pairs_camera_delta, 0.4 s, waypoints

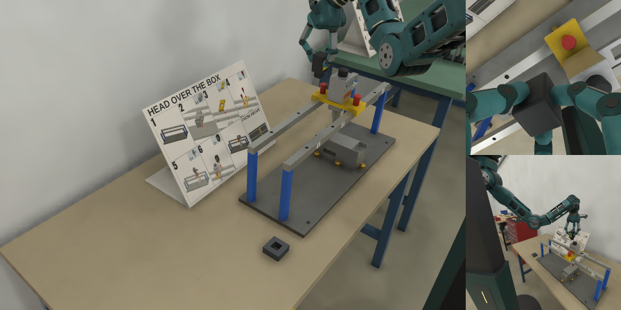R 245 -267 1135, 1 79 61, 97 14 -20, 28, tips 0 -24 151, 14 8 151, -23 14 152. Base. Camera 807, 0 -81 -59

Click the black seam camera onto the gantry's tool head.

position x=+72 y=-44 z=+40 rotation rx=+0.9 ry=-0.5 rz=-0.4 grip=-15 thumb thumb_x=+0 thumb_y=+20 thumb_z=-10 index index_x=-19 index_y=-13 index_z=-12 middle middle_x=+25 middle_y=-16 middle_z=-14 | base forward=+0 left=+0 turn_left=+0.0
